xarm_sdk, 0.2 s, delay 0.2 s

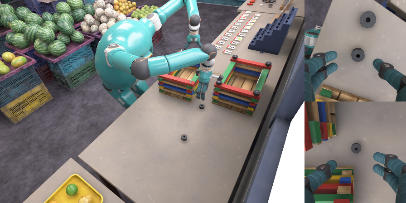R 590 -195 911, 0 -1 -100, -3 -100 1, 62, tips 0 -41 146, 12 39 146, -12 39 146. L 385 259 855, 0 0 -100, 95 30 -1, 61, tips 0 40 145, 12 -39 146, -12 -39 146. Base. Camera 745 -940 1585, -39 61 -69, 89 45 -10
right.set_servo_cartesian([590.0, -194.9, 910.8, 179.3, 0.1, -1.6])
right.set_gripper_position(420)
right.move_thumb(0.0, -40.8, 145.8)
right.move_index(11.5, 38.6, 146.4)
right.move_middle(-11.5, 38.7, 146.4)
left.set_servo_cartesian([385.1, 259.4, 855.1, -179.7, 0.1, 107.4])
left.set_gripper_position(413)
left.move_thumb(0.0, 39.6, 145.5)
left.move_index(11.5, -38.8, 146.5)
left.move_middle(-11.5, -38.7, 146.5)
base.move(0.0, 0.0, 0.0)

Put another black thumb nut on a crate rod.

right.set_servo_cartesian([589.1, -194.8, 852.5, 179.3, 0.1, -0.1])
right.set_gripper_position(421)
right.move_thumb(0.0, -40.5, 145.8)
right.move_index(11.5, 38.6, 146.6)
right.move_middle(-11.5, 39.5, 146.4)
left.set_servo_cartesian([385.2, 259.5, 854.7, -179.6, 0.1, 107.4])
left.set_gripper_position(415)
left.move_thumb(0.0, 39.6, 145.4)
left.move_index(11.5, -39.2, 146.5)
left.move_middle(-11.5, -39.1, 146.5)
